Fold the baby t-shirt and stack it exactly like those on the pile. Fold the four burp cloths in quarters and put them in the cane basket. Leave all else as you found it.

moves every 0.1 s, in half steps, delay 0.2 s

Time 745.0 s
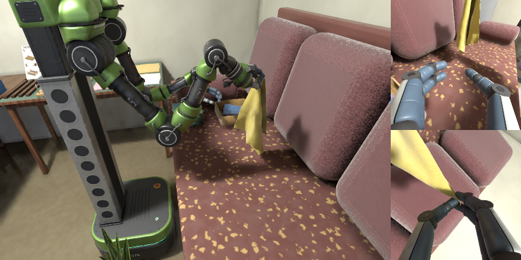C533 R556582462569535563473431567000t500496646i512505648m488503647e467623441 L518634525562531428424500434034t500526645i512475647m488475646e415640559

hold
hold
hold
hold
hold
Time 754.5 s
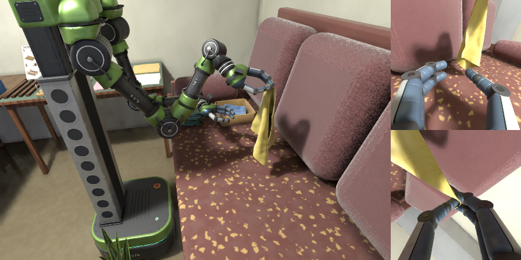C533 R561584448594528481534434567000t500496646i512506648m488503647e463625458 L532638488584511447447500415034t500526645i512475647m488475646e410641551

hold
hold
R498498501501488502500 L497498497500504500500
R498498501501478502500 L495498494500508500500
R497498499501470502500 L492498493500510500500
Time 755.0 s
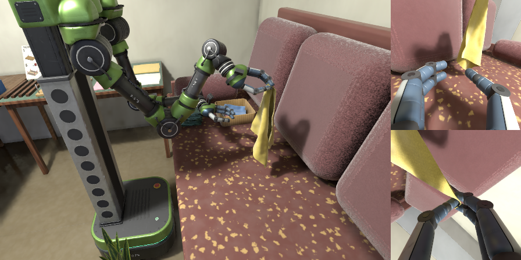C533 R561584448594529482533434567000t500496646i512506648m488503647e463625458 L532638488584511447446500416034t500526645i512475647m488475646e410641551

R497498499501468502500 L491498491500510500500
R497498499501466502500 L492498493500510500500
R497498499501466502500 L492498493500512500500
R498498501501466502500 L492498493500512500500
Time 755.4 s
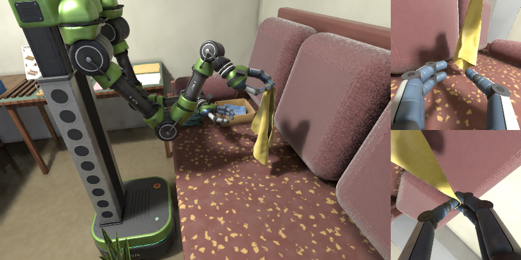C533 R561584448595530498522434571000t500496646i512506648m488503647e463626454 L531638486581511442442500419034t500526645i512475647m488475646e412640551

R497498499501466502500 L490498493500512500500
R497498499501466502500 L490498493500512500500
R497496499502464499500 L492498493500512500500
R500496500503464501500 L492500493500512500500
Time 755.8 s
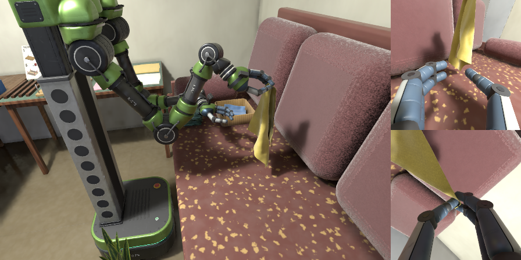C533 R561584448594531514511434574000t500496646i512505648m488503647e462627450 L530638485577511438437500422034t500526645i512475647m488475646e413640551

R500498500503464501500 L491500491500512500500
R500498500501464502500 L492500486500512500500
R500498500501462502500 L495498478499514498500
R500496500499462503500 L495498474499514498500
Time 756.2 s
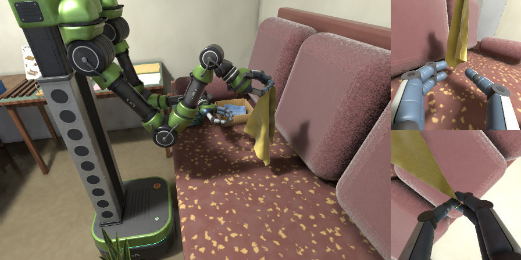C533 R561584449588531535495433574000t500496646i512505648m488503647e463626444 L529638483572511432432500427034t500526645i512475647m488475646e416640551

R500496500499460503500 L496498471500514500500
R500496500500460504500 L496500471500514500500
R500498500500460504500 L497498473500514500500
R500498500502460504500 L496498471500516500500
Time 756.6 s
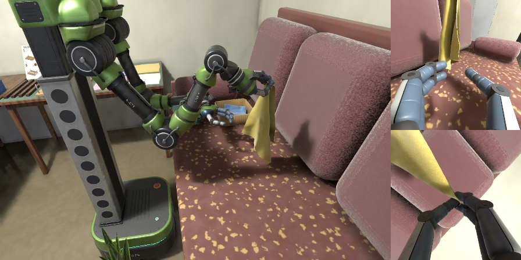C533 R561584449578533553480433571000t500496646i512505648m488503647e466624438 L528639478567511427426500433034t500526645i512475647m488475646e419639550

R501498502501460502500 L496498471500516500500
R503498501501460502500 L496498471500516500500
R503496501499462503500 L497500473500514500500
R500496500499474503500 L496498482500510500500
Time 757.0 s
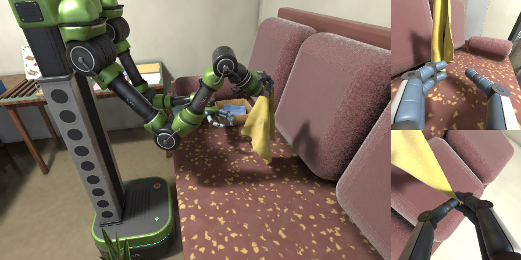C533 R562584450563534569466432565000t500496646i512505648m488503647e469621433 L528638473560511421421500439034t500526645i512475647m488475646e424637548

R498496501 L498498490
hold
R497498503500498500500
hold
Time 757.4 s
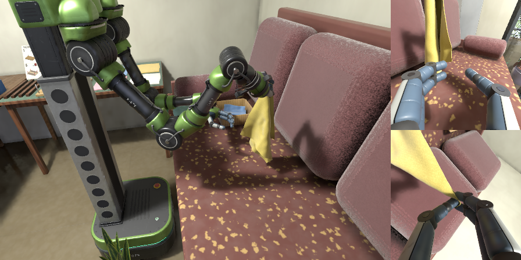C533 R562584449555535576460432561000t500496646i512505648m488503647e471619431 L527639471557511419418500443034t500526645i512475647m488475646e426637547

R496498502
hold
hold
hold
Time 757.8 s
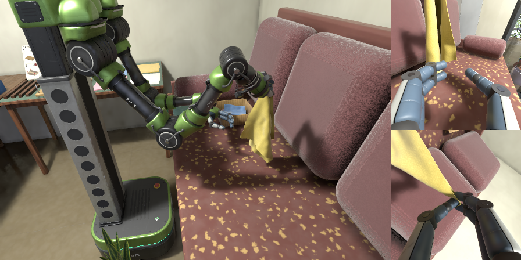C533 R562584450554535576459431560000t500496646i512505648m488503647e471619431 L527639471557511418418500443034t500526645i512475647m488475646e426637547

hold
hold
hold
hold
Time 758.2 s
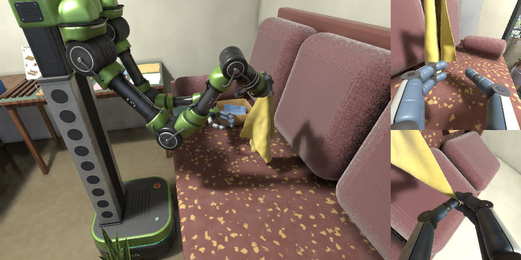C533 R562584450554535576459431560000t500496646i512505648m488503647e471619431 L527639471557511418418500443034t500526645i512475647m488475646e426637547

hold
hold
hold
hold
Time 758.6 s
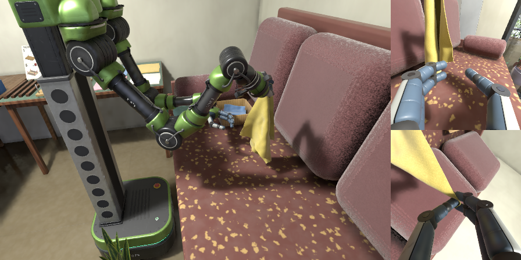C533 R562584450554535576459431560000t500496646i512505648m488503647e471619431 L527639471557511418418500443034t500526645i512475647m488475646e426637547

hold
hold
hold
hold
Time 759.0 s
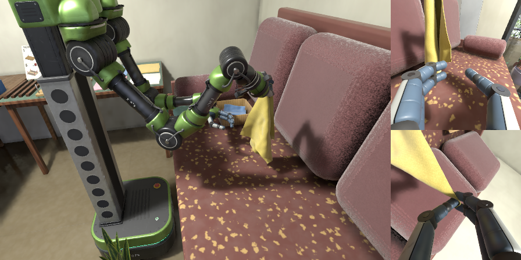C533 R562584450554535576459431560000t500496646i512505648m488503647e471619431 L527639471557511418418500443034t500526645i512475647m488475646e426637547

hold
hold
hold
hold
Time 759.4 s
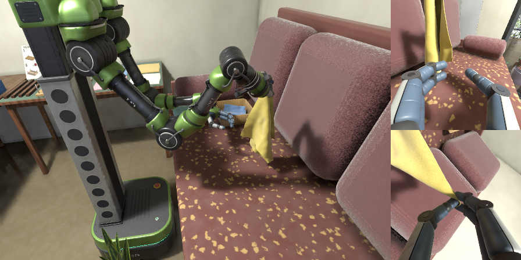C533 R562584450554535576459431560000t500496646i512505648m488503647e471619431 L527639471557511418418500443034t500526645i512475647m488475646e426637547

hold
hold
hold
hold
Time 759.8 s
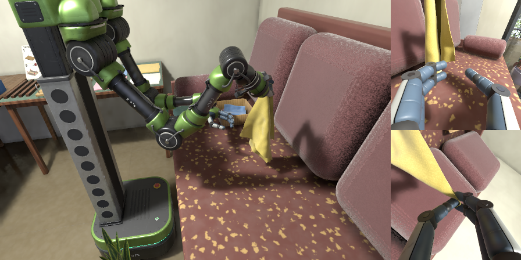C533 R562584450554535576459431560000t500496646i512505648m488503647e471619431 L527639471557511418418500443034t500526645i512475647m488475646e426637547

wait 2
R496498502500508500500 L499498503500496500500
R496498502499516498500 L500498504500492500500
R495498502499524498500 L501500506500488500500
R495498502499528498500 L501498508500486500500
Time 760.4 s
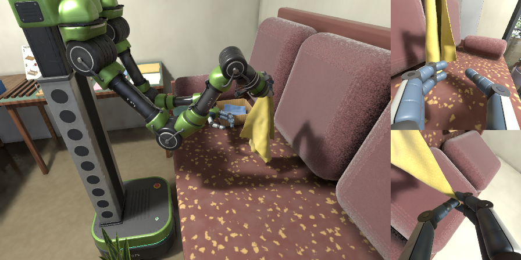C533 R562584449557535574461431562000t500496646i512505648m488503647e471620431 L528639471558511419419500441034t500526645i512475647m488475646e425637547

R495498502499528498500 L502498505499484498500
R495498502499528498500 L502498505499484498500
R495498502501526497500 L502498505500484500500
R495498502501528497500 L502498505500484500500
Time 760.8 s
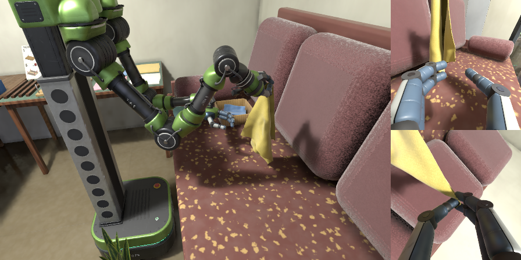C533 R561584449568535565471432567000t500496646i512505648m488503647e468622435 L528639472565511425424500435034t500526645i512475647m488475646e422638548

R495498502501528497500 L502500505500484500500
R495498502499528498500 L502498505500484500500
R496498502499528498500 L503500507500484500500
R496496502498528496500 L502498505500486500500
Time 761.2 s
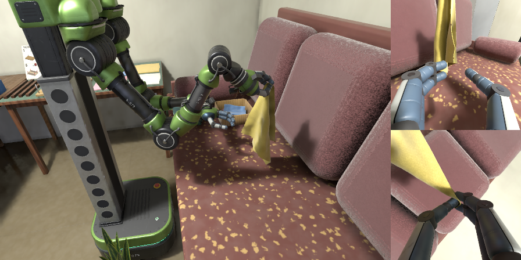C533 R561584449576534555479432570000t500496646i512505648m488503647e466624437 L529639472570511430429500429034t500526645i512475647m488475646e420638548

R496498502498528496500 L502498505499486498500
R495498502499528498500 L502498505499486498500
R495498502499528498500 L502500505500484500500
R496498502499528498500 L502500505500484500500
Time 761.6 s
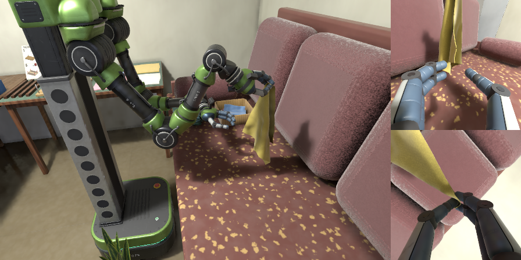C533 R561584449585533542490433573000t500496646i512505648m488503647e465625441 L530639473576511436435500424034t500526645i512475647m488475646e417639548

R496498502501528497500 L502498505500484500500
R496498502501526497500 L502498505500486500500
R496498502499518498500 L502498504500490500500
R496498502499510498500
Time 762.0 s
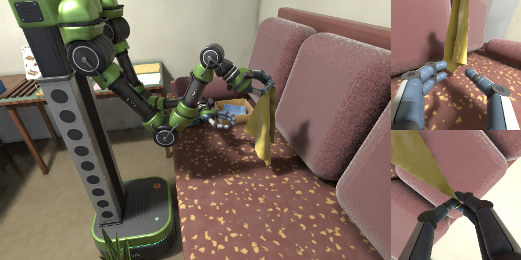C533 R561584449591532527502433574000t500496646i512505648m488503647e463626446 L531639474582511443443500418034t500526645i512475647m488475646e414640549

R496498502
hold
hold
hold
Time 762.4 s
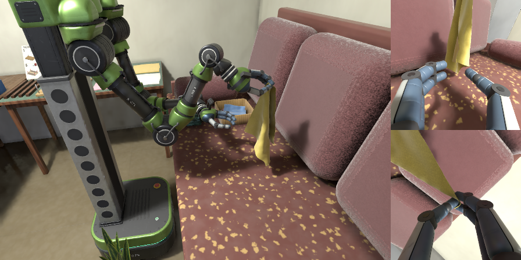C533 R561584449592531523504433574000t500496646i512505648m488503647e463627447 L532639475583511445445500416034t500526645i512475647m488475646e413640549

hold
hold
hold
hold
